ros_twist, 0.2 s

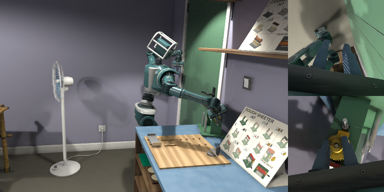R 294 -597 152, 53 58 -62, -84 25 -48, 23. L 328 357 319, 0 0 -100, 86 -52 -1, 27. Base. Camera -509 -1954 630, 20 95 -23, 98 -20 4

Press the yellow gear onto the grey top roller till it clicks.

right_twist: {linear: {x: 0.007, y: 0.011, z: -0.003}, angular: {x: 0.00, y: 0.00, z: 0.00}}
right_gripper: {position: 0.010}
left_twist: {linear: {x: 0.000, y: 0.000, z: 0.000}, angular: {x: 0.00, y: 0.00, z: 0.00}}
left_gripper: {position: 0.026}
cmd_vel: {linear: {x: 0.000, y: 0.000}, angular: {z: 0.00}}
